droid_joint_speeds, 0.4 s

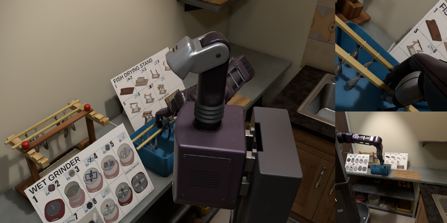R joints 97 117 -139 105 26 -22 65, 233 -525 123, 0 0 -100, 87 -49 0, 7, tips 13 29 105, 20 48 106, 5 48 105, -8 34 55, -18 33 50. Torso joints 802. Base. Camera 58 624 1079, 11 -79 -60, -99 -14 1

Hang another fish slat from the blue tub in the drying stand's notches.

[-0.22, 0.02, 0.25, 0.11, 0.11, -0.04, -0.06, 1.00, 0.001, 0.015, -0.003, -0.002, -0.007, -0.003, -0.001, -0.007, -0.004, 0.000, 0.000, -0.006, 0.001, 0.000, -0.005, 0.000, 0.000, 0.000, 0.000]
